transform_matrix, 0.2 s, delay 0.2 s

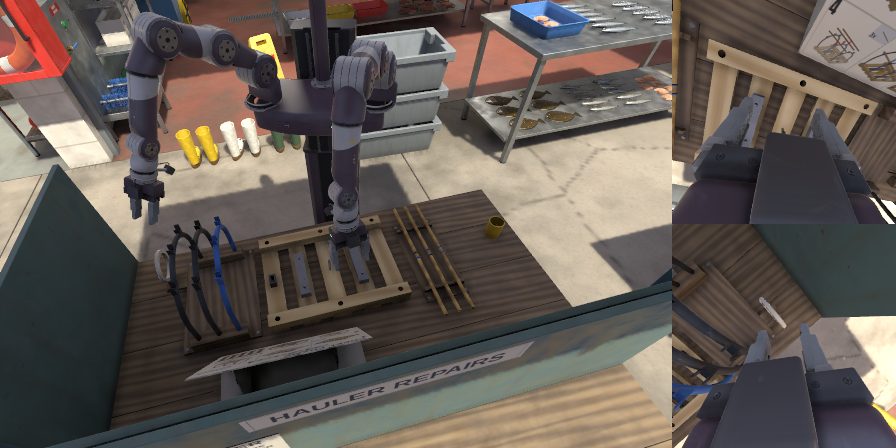R 489 -474 302, 36 -24 -90, -19 -96 19, 44. L 525 141 201, 24 9 -97, 49 -87 4, 85. Base. Camera 1114 207 1033, -65 -11 -75, -11 99 -5
right matrix: 0.915 -0.186 0.359 0.489 -0.101 -0.965 -0.242 -0.474 0.391 0.185 -0.901 0.302; gripper: 0.044
left matrix: 0.841 0.486 0.238 0.525 0.480 -0.873 0.089 0.141 0.251 0.039 -0.967 0.201; gripper: 0.085
base: 0.000 0.000 0.000

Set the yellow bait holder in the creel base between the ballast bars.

right matrix: 0.957 -0.145 0.249 0.473 -0.128 -0.988 -0.082 -0.468 0.258 0.046 -0.965 0.239
left matrix: 0.831 0.464 0.308 0.545 0.481 -0.877 0.024 0.227 0.281 0.128 -0.951 0.205
